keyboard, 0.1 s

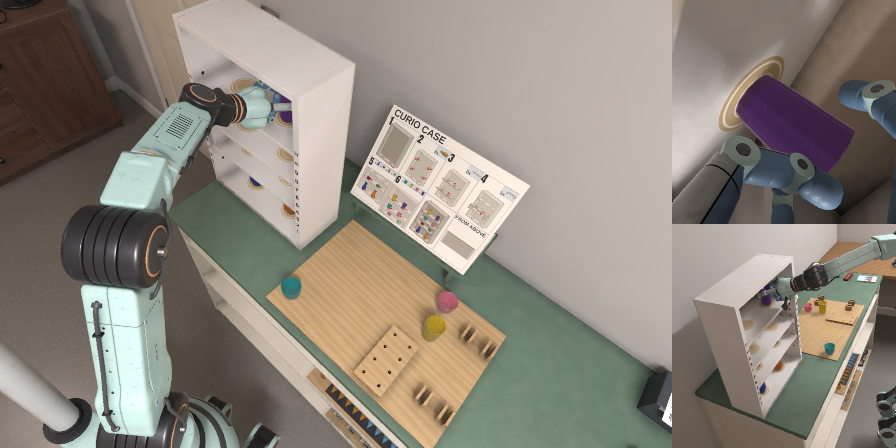R -84 627 777, 59 47 65, 31 -88 35, 70, tips 0 28 102, 44 25 146, -44 25 147. Base. Camera 1071, 5 82 57, 100 -7 0

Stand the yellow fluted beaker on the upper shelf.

> a3 s3
